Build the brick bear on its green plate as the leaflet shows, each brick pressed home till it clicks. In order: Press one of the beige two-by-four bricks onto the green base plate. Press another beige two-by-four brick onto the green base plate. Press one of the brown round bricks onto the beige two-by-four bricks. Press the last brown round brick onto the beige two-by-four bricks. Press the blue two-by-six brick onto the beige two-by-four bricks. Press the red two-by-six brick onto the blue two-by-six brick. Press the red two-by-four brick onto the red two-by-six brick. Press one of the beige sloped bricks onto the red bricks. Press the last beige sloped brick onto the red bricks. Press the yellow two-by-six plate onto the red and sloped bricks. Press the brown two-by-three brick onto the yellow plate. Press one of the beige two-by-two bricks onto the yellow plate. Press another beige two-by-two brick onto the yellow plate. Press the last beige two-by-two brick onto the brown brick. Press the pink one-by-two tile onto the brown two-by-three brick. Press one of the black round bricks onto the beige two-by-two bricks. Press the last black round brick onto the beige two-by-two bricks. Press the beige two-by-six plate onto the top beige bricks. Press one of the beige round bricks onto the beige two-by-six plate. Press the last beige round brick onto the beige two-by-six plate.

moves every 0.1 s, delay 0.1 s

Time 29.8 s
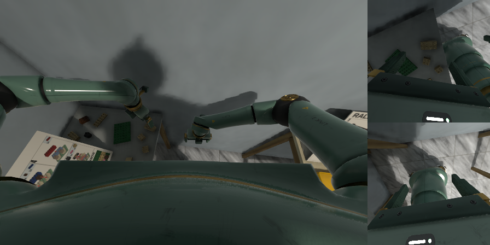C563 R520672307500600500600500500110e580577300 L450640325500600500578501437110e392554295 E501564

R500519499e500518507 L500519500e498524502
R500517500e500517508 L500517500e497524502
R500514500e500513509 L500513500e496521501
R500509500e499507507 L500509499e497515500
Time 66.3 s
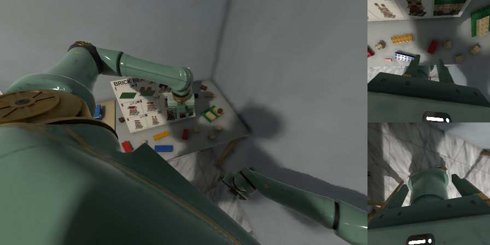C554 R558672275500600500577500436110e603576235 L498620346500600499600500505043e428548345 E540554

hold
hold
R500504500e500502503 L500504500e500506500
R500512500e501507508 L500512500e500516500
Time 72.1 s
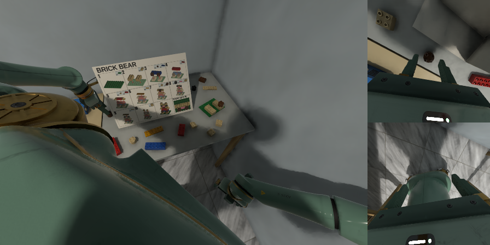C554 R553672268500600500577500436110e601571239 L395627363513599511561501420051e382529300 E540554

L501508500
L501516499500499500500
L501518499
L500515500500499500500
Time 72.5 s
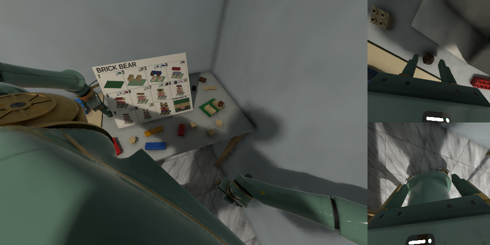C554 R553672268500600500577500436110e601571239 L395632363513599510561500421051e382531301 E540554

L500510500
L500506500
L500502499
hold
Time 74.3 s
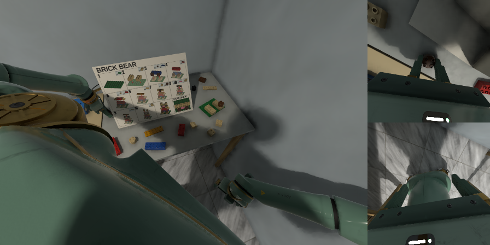C554 R553672268500600500577500436110e601571239 L396636363513599510562500421030e383532304 E540554

L499470498e493491483
L496463488e490486472
L494463479e490483466
L492460471
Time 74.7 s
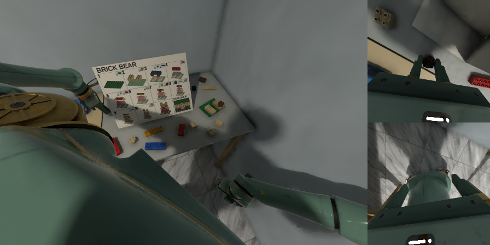C554 R553672268500600500577500436110e601571239 L395628362513599511562501421030e381529298 E540554

L495457468
L503457465
L514462466
L531475473e503479476
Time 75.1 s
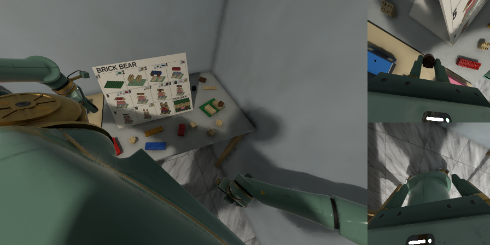C554 R553672268500600500577500436110e601571239 L393609349512599511562501421030e379518281 E540554

L545488481e503486494
L554499490e503492511
L557505496
L557507501500501499500
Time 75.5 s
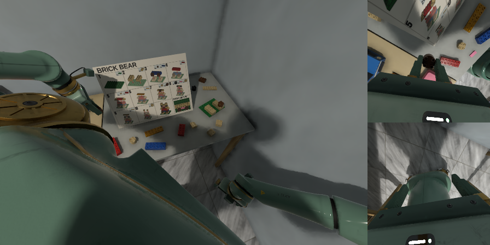C554 R553672268500600500577500436110e601571239 L407603341512599511562501421030e380512277 E540554

L556506504
L556506507e506515542
L556507509e508522546
L555507511e512526548
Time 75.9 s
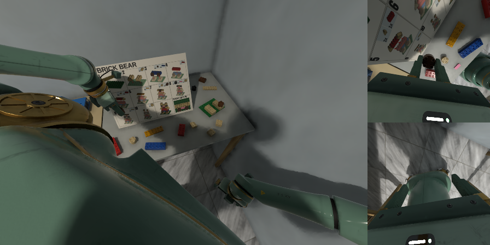C554 R553672268500600500577500436110e601571239 L433606342513599510561501421030e383514293 E540554

L555507512e516529549
L554507513e520533547
L554507513
L554507513
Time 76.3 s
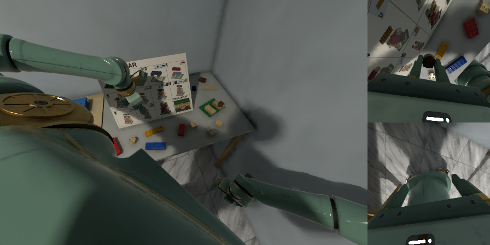C554 R553672268500600500577500436110e601571239 L456609348513599510561500421030e389526314 E540554

L555507512
L554507512
L554506512
L554506512
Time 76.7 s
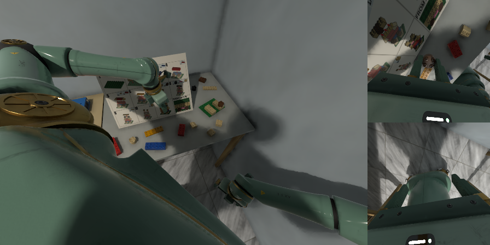C554 R553672268500600500577500436110e601571239 L476612352513599510561500421030e403543330 E540554

L554507512
L554507512e550521521
L554507512
L554506513
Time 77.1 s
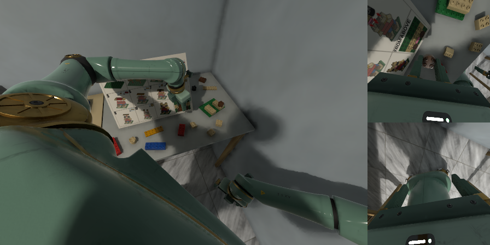C554 R553672268500600500577500436110e601571239 L502615358513599510561500421030e424555341 E540554

L554507512
L553507512
L552507512501501499500
L544506511
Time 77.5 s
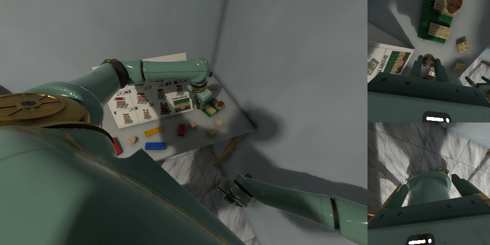C554 R553672268500600500577500436110e601571239 L524619363513599510561500421030e446561345 E540554

L535504509
L523502506
L514501504
L507501503
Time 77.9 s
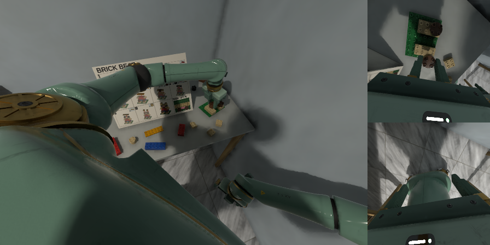C554 R553672268500600500577500436110e601571239 L539621367513599510561500421030e463563344 E540554

L503500502
hold
hold
hold
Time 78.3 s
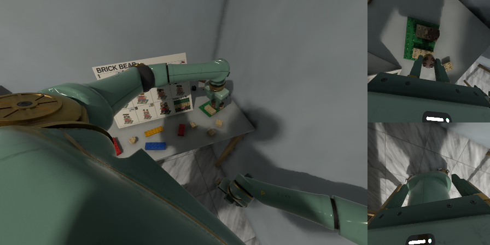C554 R553672268500600500577500436110e601571239 L542621368514598511561500420030e465563344 E540554

L500500500
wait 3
L499512499500502500500
L499523499501503500500
L499521500501503500500
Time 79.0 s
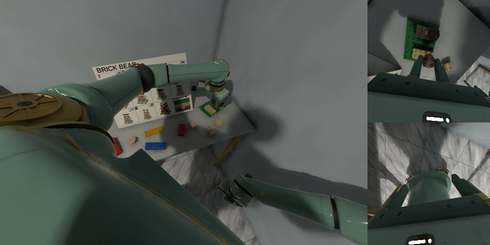C554 R553672268500600500577500436110e601571239 L542621368514598511560500420030e465564344 E540554

L499510500
L499503500
L499502500
L500502500
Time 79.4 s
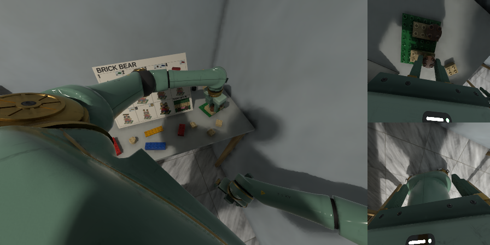C554 R553672268500600500577500436110e601571239 L542629368514598511558501418030e465567343 E540554

L500502499
L500505499
L500508500
L500509500
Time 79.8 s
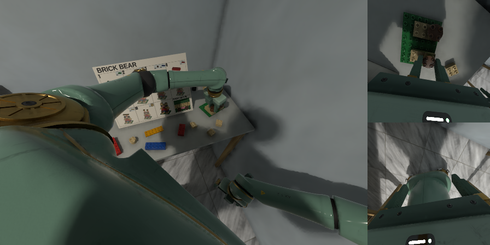C554 R553672268500600500577500436110e601571239 L542629368514598511558501418030e465567343 E540554

hold
L500504500
L499502499
L499501499
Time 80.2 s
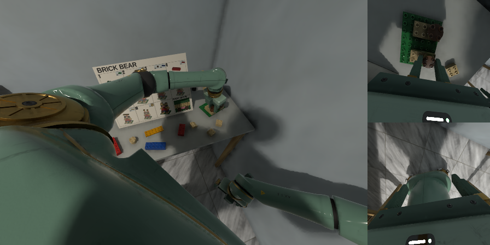C554 R553672268500600500577500436110e601571239 L542630368514598511558501418030e466568343 E540554

hold
hold
L500500499500500500514
L500500500500500500513
L500499500
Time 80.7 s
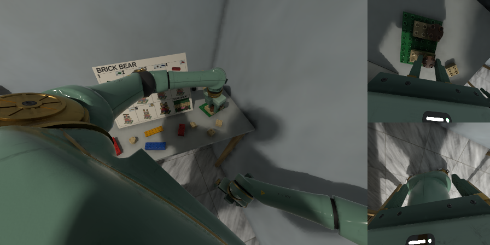C554 R553672268500600500577500436110e601571239 L542630368514598511558501418044e465568342 E540554

hold
hold
hold
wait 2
L499488499
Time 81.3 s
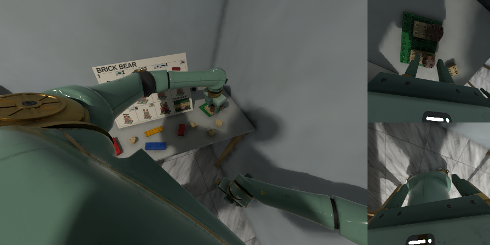C554 R553672268500600500577500436110e601571239 L542630368514598511558501418043e465567342 E540554

L497478498500499500540
L485481489498494500540
L471492478496489500540
L459498471494485501534
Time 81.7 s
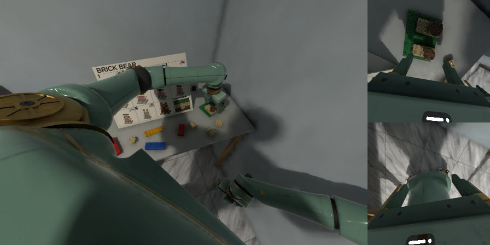C554 R553672268500600500577500436110e601571239 L538623365514599510562499422085e462565344 E540554

L455498468493484501500
L453499466493483502500
L452500465493482502500
L452501465492482502500
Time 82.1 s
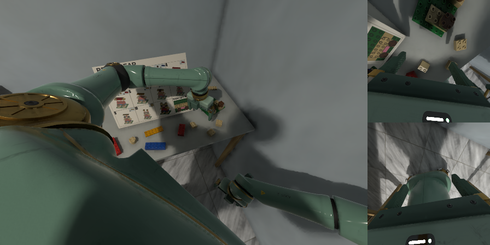C554 R553672268500600500577500436110e601571239 L520623352511599505579495438110e444563344 E540554

L452501466492483503500
L452502465492483504500
L453503465493483504500
L452505465493483504500
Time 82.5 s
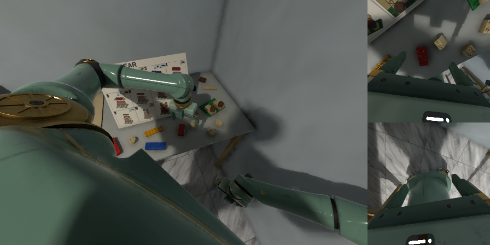C554 R553672268500600500577500436110e601571239 L500623338507600498592492461110e427559341 E540554

L453506466492483504500
L453507465492483505500
L454507466493483505500
L460505471494486505500
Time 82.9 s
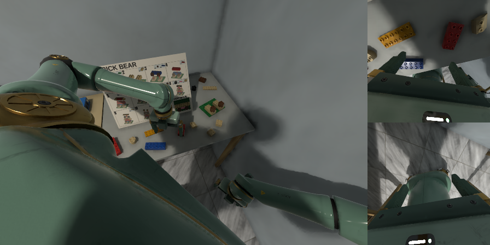C554 R553672268500600500577500436110e601571239 L481626324503599489599495485110e412552335 E540554

L468504477495489504500
L478503484496493503500
L486502490497495502500
L493501495
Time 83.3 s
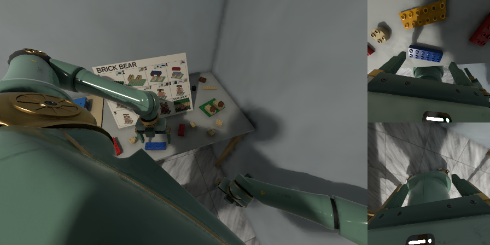C554 R553672268500600500577500436110e601571239 L470627316501599484600499499110e403546329 E540554

L496500497
hold
L499500499500499500500
L500500500
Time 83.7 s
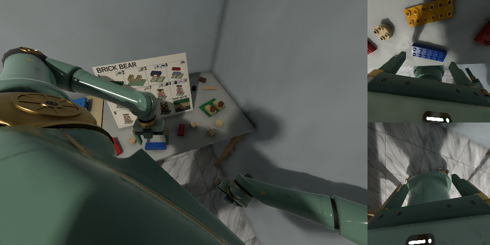C554 R553672268500600500577500436110e601571239 L468627314500598483600500501110e401545328 E540554

hold
hold
hold
L500506499495501497500
L500512499491501494500
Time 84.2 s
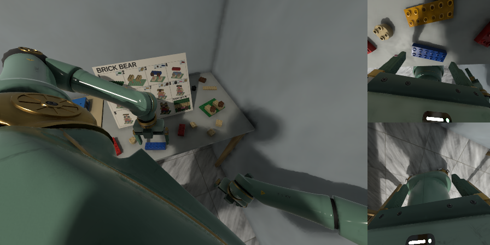C554 R553672268500600500577500436110e601571239 L468627314501598482600499501110e401545328 E540554

L499515500493500495500
L499514499
L500510499
L500506499
